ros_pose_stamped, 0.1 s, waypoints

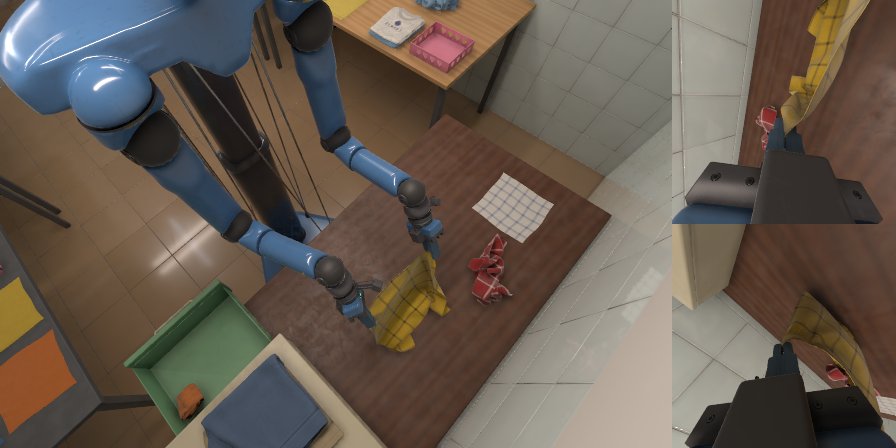R 579 -111 225, 61 0 -79, -66 55 -51, 2. L 579 174 224, 60 -12 -79, -80 -7 -60, 6. Base. Camera 686 -232 1232, -35 24 -90, 70 71 -8
right_pose: {position: {x: 0.5794, y: -0.1106, z: 0.2246}, orientation: {x: -0.451, y: 0.831, z: -0.155, w: 0.285}}
right_gripper: {position: 0.0018}
left_pose: {position: {x: 0.5786, y: 0.1740, z: 0.2236}, orientation: {x: -0.678, y: 0.659, z: -0.274, w: 0.176}}
left_gripper: {position: 0.0055}
base: {forward: 0.0000, left: 0.0000, turn_left: 0.000}

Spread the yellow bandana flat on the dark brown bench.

right_pose: {position: {x: 0.5387, y: -0.1111, z: 0.1796}, orientation: {x: -0.483, y: 0.812, z: -0.168, w: 0.282}}
right_gripper: {position: 0.0046}
left_pose: {position: {x: 0.5386, y: 0.1745, z: 0.1783}, orientation: {x: -0.680, y: 0.661, z: -0.267, w: 0.171}}
left_gripper: {position: 0.0041}
base: {forward: 0.0001, left: 0.0002, turn_left: 0.000}
